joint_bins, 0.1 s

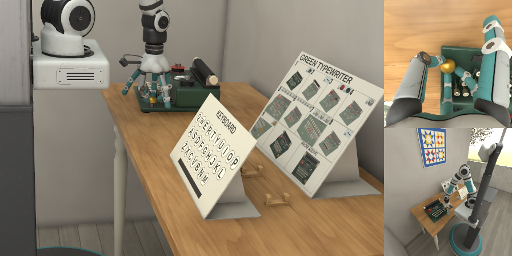R joints -28 16 143 -1 22 -7, 340 151 51, 0 -1 -100, 81 58 0, 30, tips 0 -22 146, 96 -31 142, 13 19 146, -14 18 146, -95 -31 142. Torso joints 669. Base. Camera -42 -1616 580, 27 91 -33, 96 -26 7

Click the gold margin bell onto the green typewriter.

128 129 128 128 128 128 24 128 128 128 128 128 128 128 128 128 128 128 128 128 128 128 128 128 128 128
